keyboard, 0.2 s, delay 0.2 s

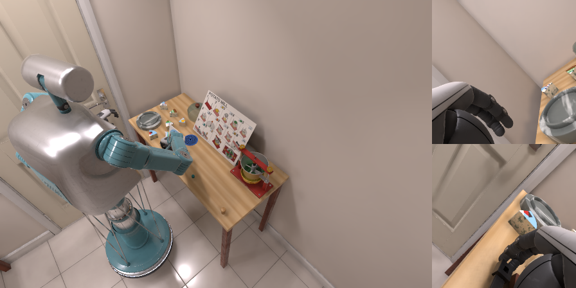R -300 1183 982, -2 100 2, -65 -2 76, 72, tips 15 3 125, 24 90 125, 6 91 125. L -636 1052 1119, 19 88 44, -35 48 -80, 41, tips 15 -19 125, 24 -75 125, 7 -75 126. Base. Camera 1211, 0 75 66, 100 0 0

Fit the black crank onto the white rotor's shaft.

R> d19 r40 s8 e5 x15 L> x1
